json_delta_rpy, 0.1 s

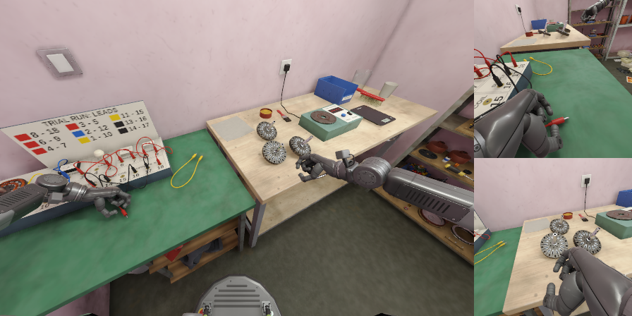R 460 -229 990, 2 67 -74, 100 -3 0, 12, tips 17 28 106, 18 66 108, 6 43 74, -10 40 66, -22 39 60. L 367 455 866, -34 -37 -86, -73 68 0, 10, tips 17 -28 106, 18 -63 107, 6 -43 74, -10 -40 65, -21 -39 59. Base. Head 0 45. Camera 74 1 1459, 70 0 -71, 0 -100 0

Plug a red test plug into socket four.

{"left": {"grip": 0.12}}
